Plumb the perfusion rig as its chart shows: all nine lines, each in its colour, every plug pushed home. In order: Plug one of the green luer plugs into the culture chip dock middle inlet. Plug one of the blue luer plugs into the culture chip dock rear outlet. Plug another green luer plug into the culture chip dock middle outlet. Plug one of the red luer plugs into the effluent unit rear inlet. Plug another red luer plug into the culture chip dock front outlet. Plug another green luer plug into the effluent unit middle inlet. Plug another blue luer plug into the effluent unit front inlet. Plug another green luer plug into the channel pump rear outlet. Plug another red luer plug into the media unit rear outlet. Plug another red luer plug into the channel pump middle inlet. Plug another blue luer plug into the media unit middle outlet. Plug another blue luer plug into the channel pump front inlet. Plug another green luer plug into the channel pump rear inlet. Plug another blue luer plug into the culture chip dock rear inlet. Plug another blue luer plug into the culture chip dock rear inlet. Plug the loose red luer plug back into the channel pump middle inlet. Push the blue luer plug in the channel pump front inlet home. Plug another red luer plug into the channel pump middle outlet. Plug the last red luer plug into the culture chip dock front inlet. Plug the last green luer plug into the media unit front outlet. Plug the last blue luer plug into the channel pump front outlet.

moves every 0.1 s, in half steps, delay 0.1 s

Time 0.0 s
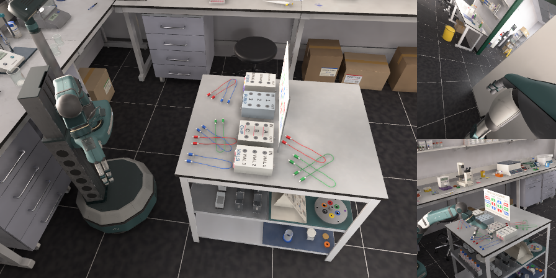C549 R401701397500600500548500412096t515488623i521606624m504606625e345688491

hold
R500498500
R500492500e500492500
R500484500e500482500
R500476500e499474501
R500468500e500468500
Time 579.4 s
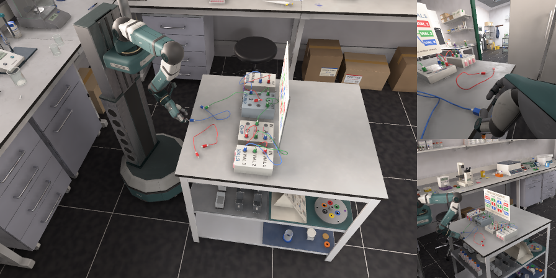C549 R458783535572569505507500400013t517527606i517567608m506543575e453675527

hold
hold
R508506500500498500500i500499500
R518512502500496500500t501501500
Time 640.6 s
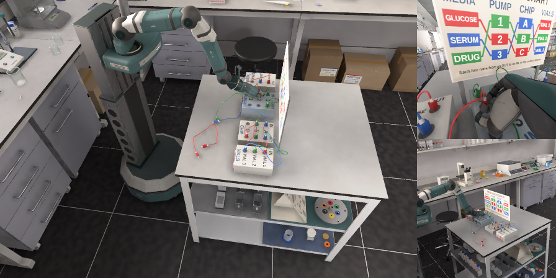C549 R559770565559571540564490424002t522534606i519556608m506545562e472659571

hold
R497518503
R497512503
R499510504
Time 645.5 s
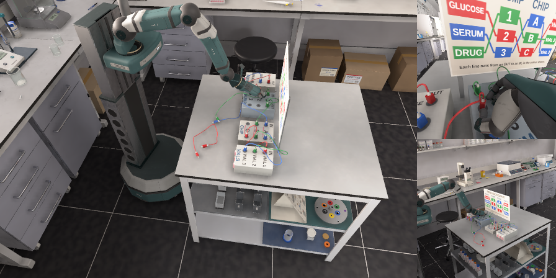C549 R559771564547579538568495426015t516525607i517568608m506543575e471655570

R489470497501502499500t496499499
R486466491501502499500t497500498
R485466487500502500500
R485466484500504500500t499501499
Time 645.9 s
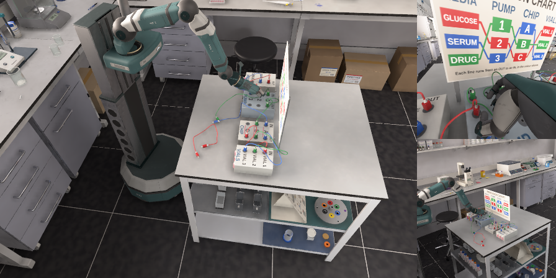C549 R556764561549579537566495425018t513523606i517569608m506543575e469648569

R489470486t500501500
R493478490500502500500t501501500
R496488496t502501500
hold
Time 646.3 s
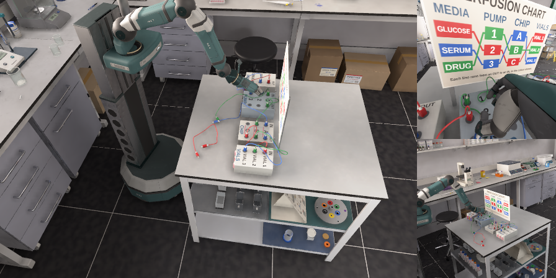C549 R554760558550579536564495424017t514524606i517569608m506543575e467645568

Rt502500500
hold
hold
Rt501500501
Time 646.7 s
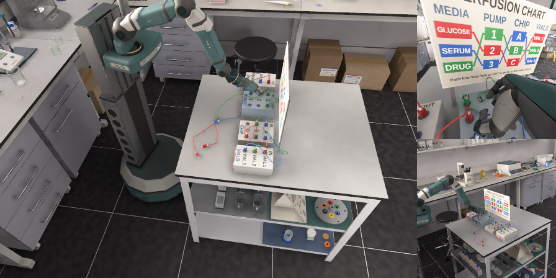C549 R554760558549579536565495424017t517524606i517569608m506543575e467644568

hold
Rt500501501
hold
R499494499
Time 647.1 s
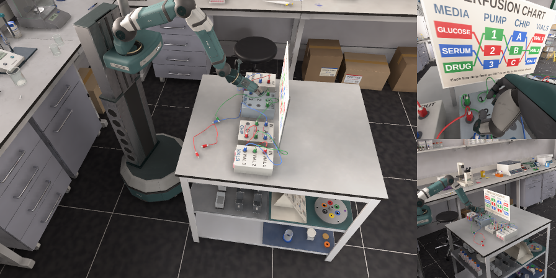C549 R554759558549579536565495424017t517524607i517569608m506543575e467644568

R497486497499500504500
R494472491498498510500
R492460489498498513500
R483456483494496514500
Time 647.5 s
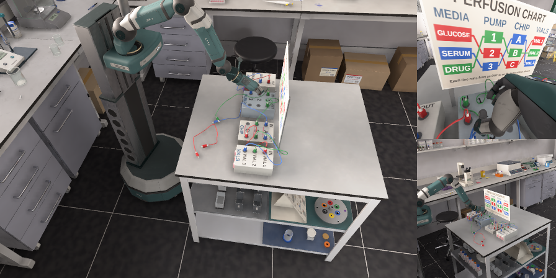C549 R553755557546581536565497424017t517525607i517569608m506543575e465641568

R471462478493496515500
R454474473491496514500
R438486468489496514500
R431494464489494514500
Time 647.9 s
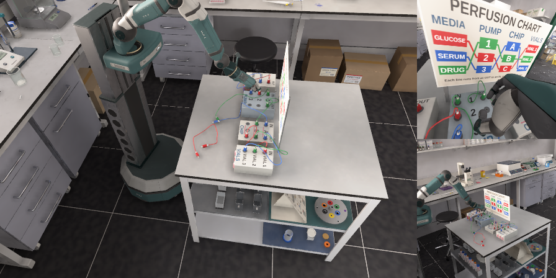C549 R545749552537587533567499426016t517525607i517569608m506543575e460631566

R433498465489494514500
R445500472491496511500
R462498481494498508500
R480498488
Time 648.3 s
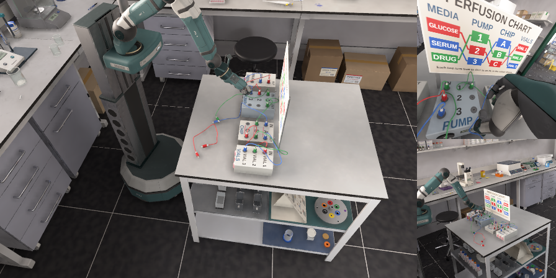C549 R533749545528592527570500429016t517525607i517569608m506543575e455625563

hold
hold
hold
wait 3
R501500499
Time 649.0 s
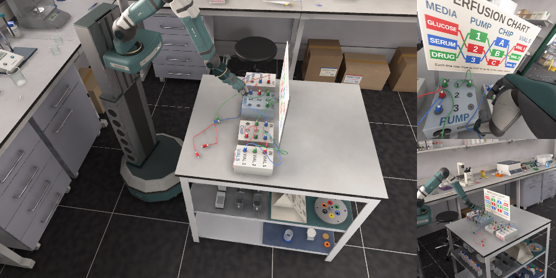C549 R531748544527593527570500429016t517525607i517569608m506543575e453624562

hold
hold
R501506507501502496500t500502500i500498500
R505512517506506492500t500502499i500497499m500500499
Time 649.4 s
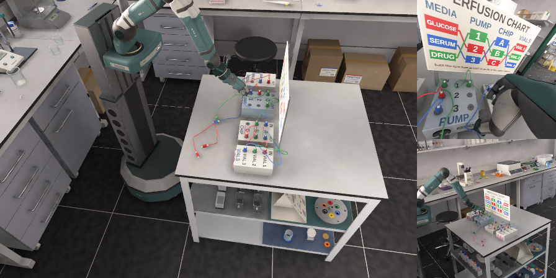C549 R531748544527592527570500429016t517525607i517569608m506543575e454624562

R512520530512510483500t500501499i500499499
R516526540516514476500t500503499i500497499m500500499
R518534547519516473500t500499500i500500501m500500501
R519536551523514472500t500501500i500498500m500500499
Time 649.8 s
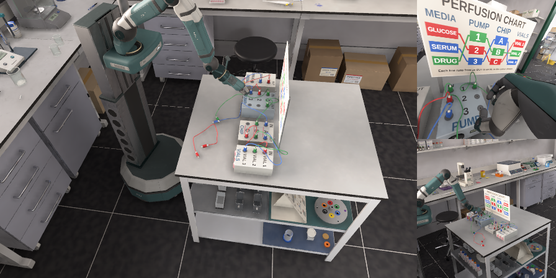C549 R534753551541585532564498423012t517528606i517566607m506543574e457629564

R522538548522512473500t500499500i500501500m500500501
R524538544520508478500
R525536537514504486500m500500501
R525532529509500492500
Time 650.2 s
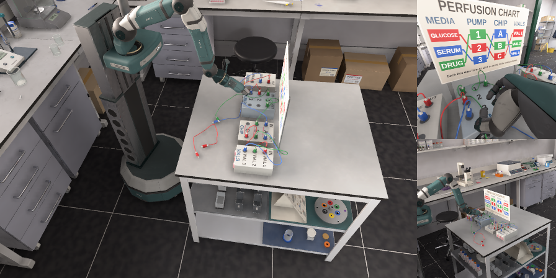C549 R540760561557572540558499418013t517527606i517567607m506543575e465639567

R521526519
R514518511501498499500
R506508506
hold
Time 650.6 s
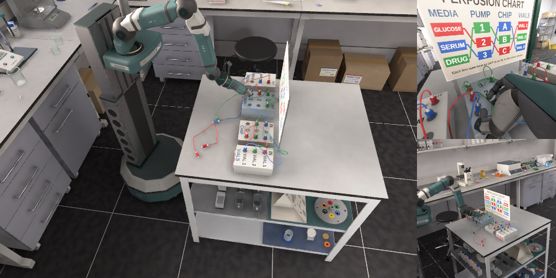C549 R544765565558569542558500419013t517527606i517567607m506543575e468646569

hold
R504502501
R507506504500498500500
R510510507
R513514510500498500500
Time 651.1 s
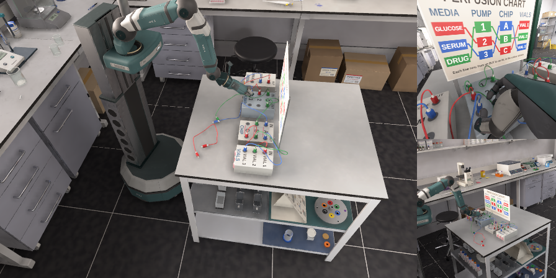C549 R544765565558569542559500419013t517527606i517567607m506543575e469647570

R514514511499496499500
R515514510
R513512507500498500500
R507508504
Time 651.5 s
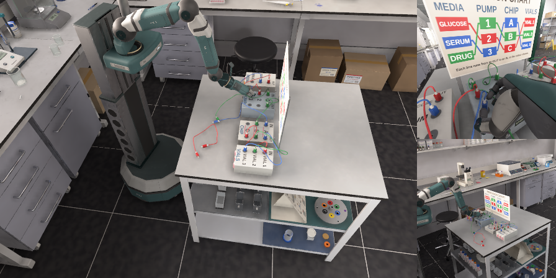C549 R547768568558569543560499420013t517527606i517567607m506543575e470651571

R503502503
hold
R500500500t500504500i500495500
hold
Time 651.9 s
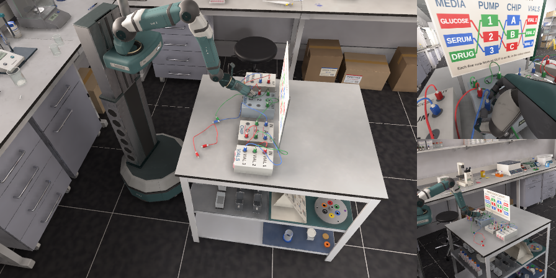C549 R548769568557569544561500421013t517527606i517567607m506543575e470652571

Rt501504500i501495500
Ri501495500
Rt500502500i500495500
Rt500502500i500495500
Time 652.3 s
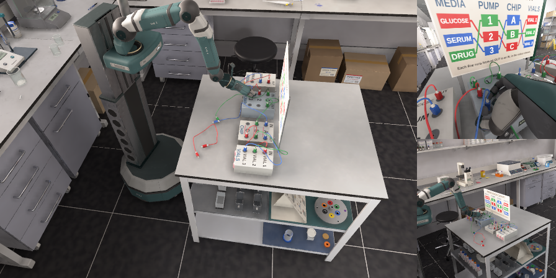C549 R548769568557569544561500420005t518531606i518560608m506543575e470652571

Rt500503500i501495500
Rt500503500i500501500
Rt500502499i500497498m500500499
Rt501508496i502491495m500500497
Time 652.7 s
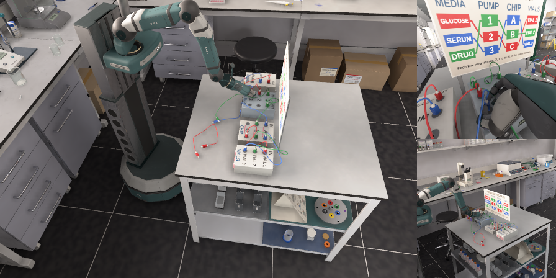C549 R548769568557569544561500420002t518534606i518558608m506543574e470652571

Rt502514492i503485491
Rt502515491i503485490m500500497
Rt502517491i503484490m500500497
Rm500500497
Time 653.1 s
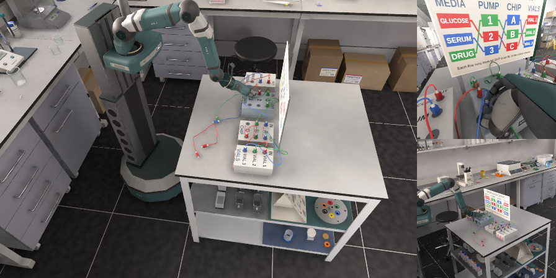C549 R548769568557569544561500420001t518534606i519557608m506543571e470652571

Rm500500497
Rt502517490m500500497
hold
Rm500500497
R500504500
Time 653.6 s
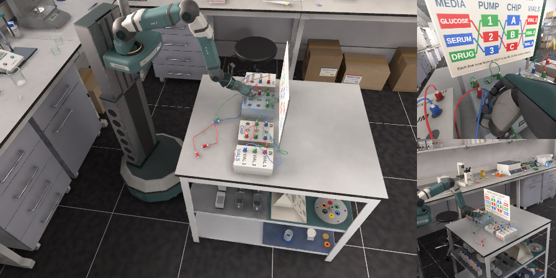C549 R548769568557569544561500421001t518534607i518557608m507543567e470652571

R499508501
R497512500m500501498
R497518500
R499518501
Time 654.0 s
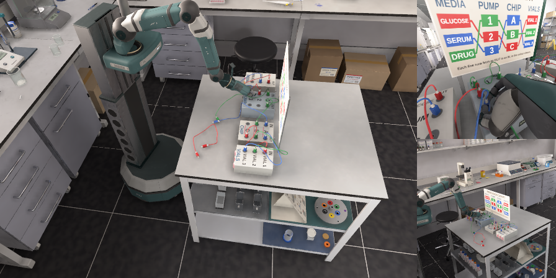C549 R548770568558569543561499421001t518534607i518557608m507544564e471653571

R497516503
hold
R499514501
R499510501
R499506501
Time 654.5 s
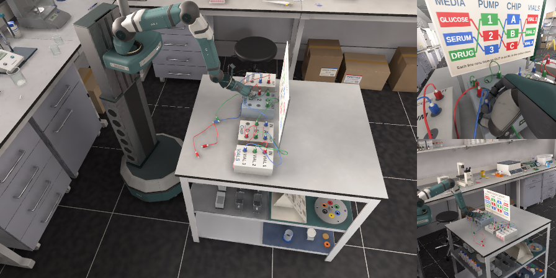C549 R548770568558569543561499421002t519534606i518557608m507544563e471654571

hold
hold
R497506500
R496506499
R496508499
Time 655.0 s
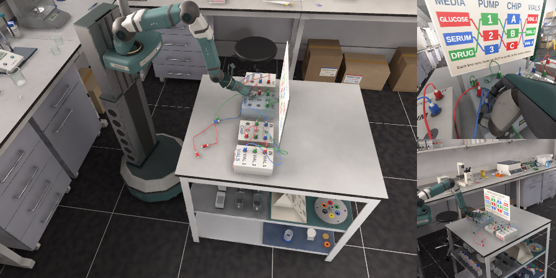C549 R548770568558569543561499421001t519534606i518557608m507544563e471653571

hold
R496506499
R496500501
R496496501
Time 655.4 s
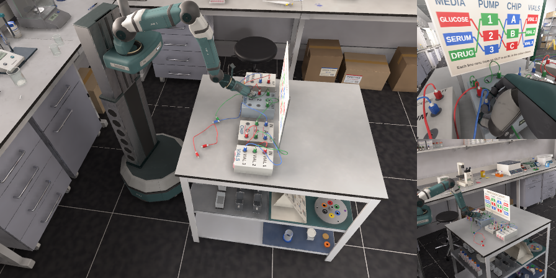C549 R548770568558569543561499421001t519534607i518557608m507544563e471653571

R497494500
R497492500
hold
hold
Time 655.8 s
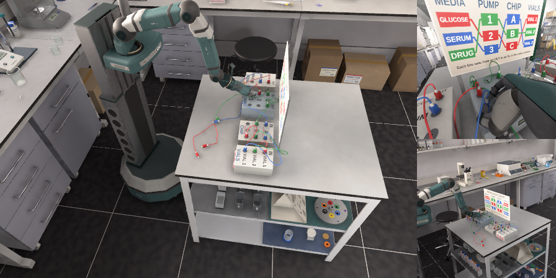C549 R548770568557570543561500420001t518535607i518557609m507544563e471652571

Rt501516490i504483488
hold
hold
R499494499
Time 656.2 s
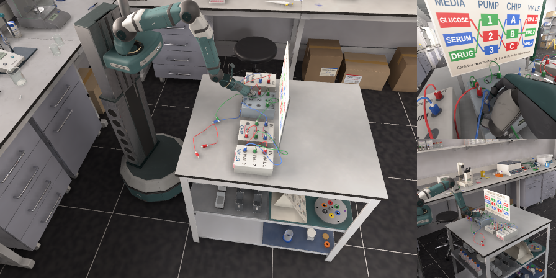C549 R548770568557569544561500420001t518535607i518557609m507544563e470652571

R499492501
hold
R500492500
hold
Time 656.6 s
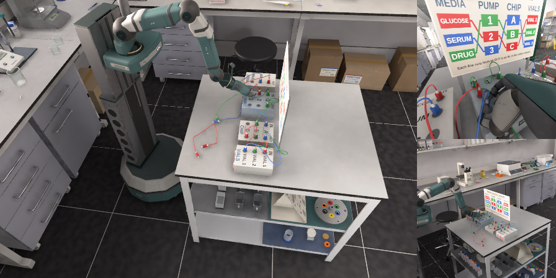C549 R548769568557569544561500420001t517535607i518557609m507544563e470652571

R499494499
hold
hold
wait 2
R497492500
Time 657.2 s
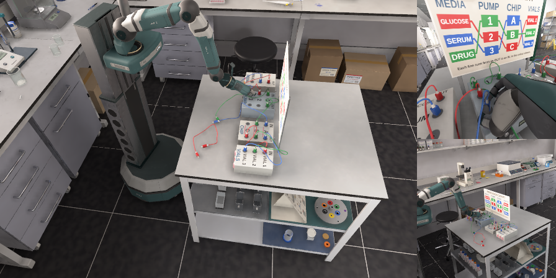C549 R548769568557569544561500420001t517535607i518557609m507544563e470652571

R496492499
hold
hold
hold
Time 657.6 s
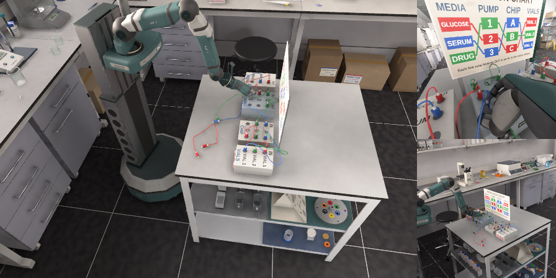C549 R548768568558569543561499420001t517535607i518557609m507544563e470651571

hold
R499506501
R499508501
R499510501
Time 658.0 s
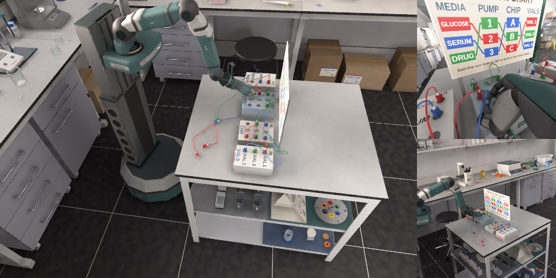C549 R548768568558569543561500420001t517535607i518557608m507544563e470651571

R499512501
R497514503
R497514503
hold
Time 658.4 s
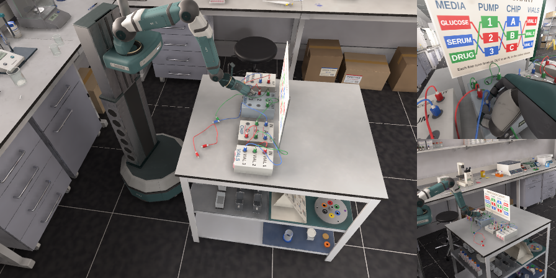C549 R548769568558569543561499420001t517535607i519557608m507544563e470652571

R497512503
hold
hold
hold
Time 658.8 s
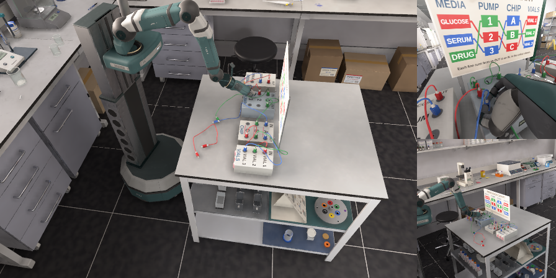C549 R548769568558569543561499421001t518535606i519557608m507544563e471652571

hold
hold
hold
R499512501
R499516501
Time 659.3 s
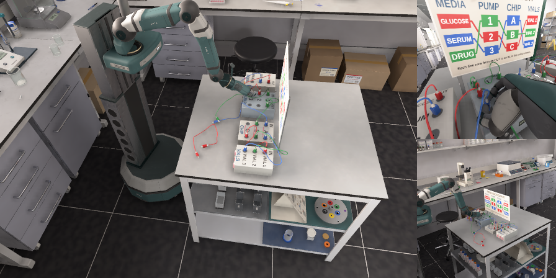C549 R548769568558569544561499421001t518535606i519557608m507544563e471652571

R497520503
R497522503
R497518503
R496518504
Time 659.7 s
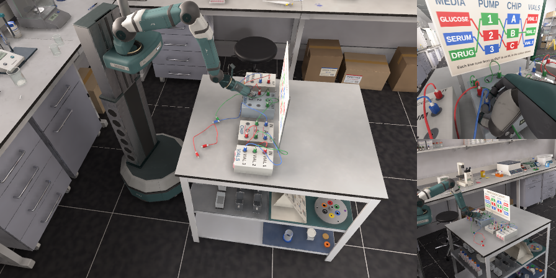C549 R548771568558569544561499421001t519535606i519557607m507544563e471654571

hold
R497518503500500503500
R497510503
R497504503
R497502503
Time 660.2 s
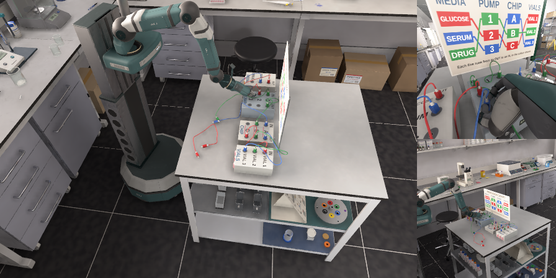C549 R548771568557569543561499421001t519535606i519557607m507544563e471654571

R497502503500500500500
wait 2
R497504503
Rt501512494i503487493
R497506503t500504498i501495498
Rt500499500i500501500
Rt500496501i500503500
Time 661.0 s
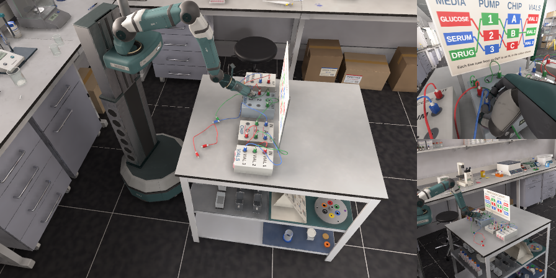C549 R548770568557569544561499421001t518535606i518557608m507544563e471653571

Rt500494502i500505500
Rt499495501i499506500m500499505
Rt499498499i499506499m500500506
Ri499502500m500500506
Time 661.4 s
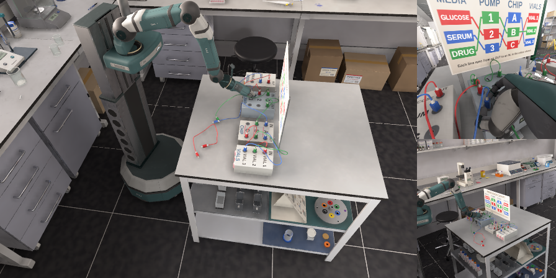C549 R548771569557570544561500421010t518529607i518565608m507544567e471654572

Rm500500506
Ri500499500
Rm500500503
hold
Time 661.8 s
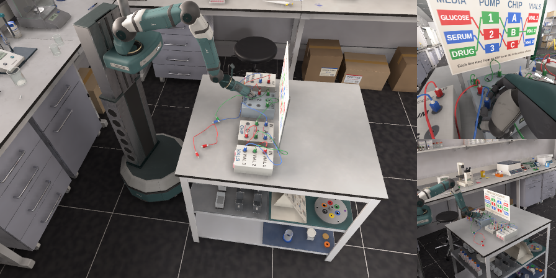C549 R548771569557570544561500421010t517529606i518565608m507543574e471654572

Rm500500501
hold
hold
R500502500
R501504499
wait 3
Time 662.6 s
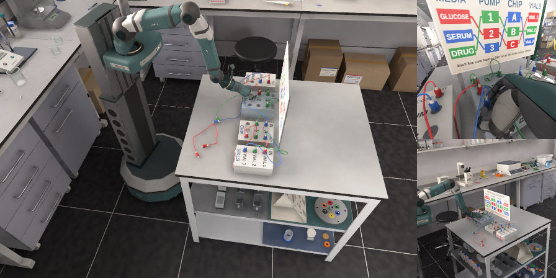C549 R548772569557570544561500421010t517529606i518565608m507543574e471654571

R496494499t500497500i500502500m499500501
R492486494500502500500
R482476487
R475468483500504500500
R472464480500504500500
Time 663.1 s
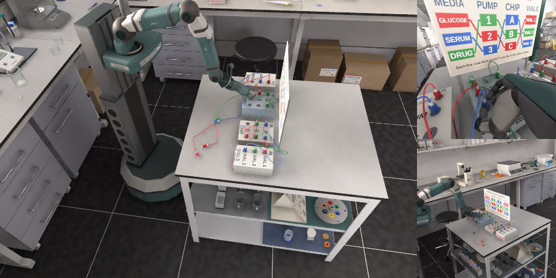C549 R546769567557570543560500420013t518527606i518567608m506543575e470651571

R473466481500504500500
R480474486500504500500
R487482490
hold
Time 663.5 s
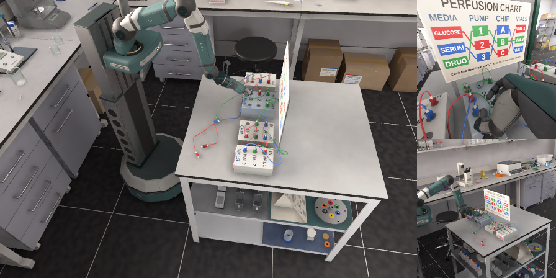C549 R541762563559570541558499418013t518527606i518567608m506543575e467644569

R499498499
R500500500
hold
R499498499i500499500
R496494496t500501500
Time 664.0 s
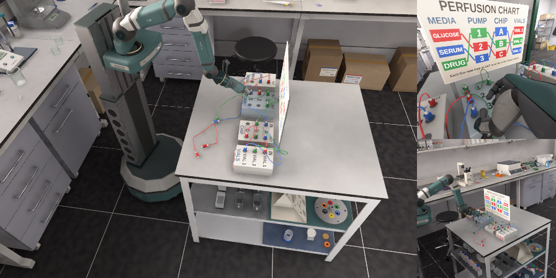C549 R540761563559570541557499418013t518527606i518567608m506543575e466643568

R489486489499502501500
R473476470497504503500
R457470453496508504500
R443474436494510508500
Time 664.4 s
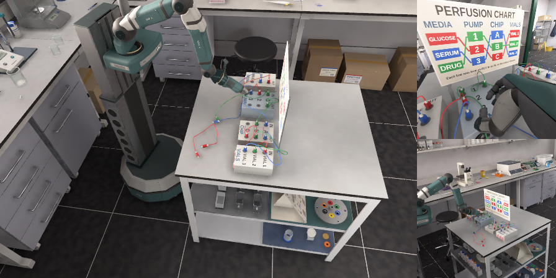C549 R537758558559571538556499417012t518527606i518566608m506543575e465639567

R436480426491510511500
R430488420491510511500
R429494419491512511500
R427498417493512513500
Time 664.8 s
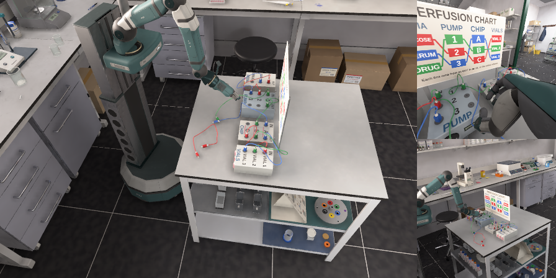C549 R523754543556577530549498413012t518527606i518566608m506543575e458632559

R429502416493512513500
R430506414493514513500
R429510416494514514500
R429514416494514514500
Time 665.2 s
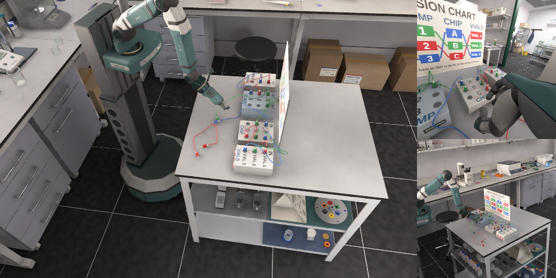C549 R507755523551584520540497408012t518527606i518566608m506543575e450628548

R429518416494514514500
R430526414496514516500
R432532416497512514500
R435540419497512514500
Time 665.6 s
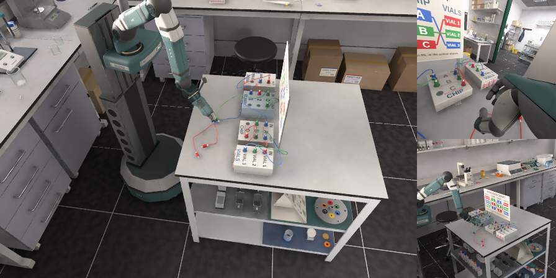C549 R494760508545588514533498405012t518527606i518566608m506543575e445629540

R440548421497510514500
R449558430498508513500
R458566440497506511500
R472566457498502510500
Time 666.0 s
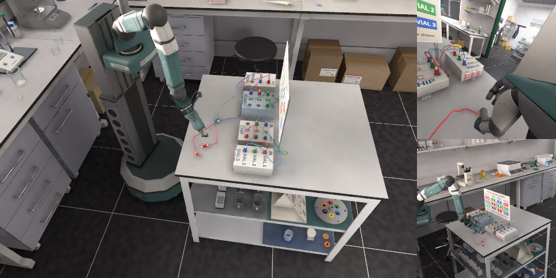C549 R483771493537592510526500404012t518527606i518566608m506543575e441636529

R483560474498498507500
R493544487499498504500
R497528494
hold
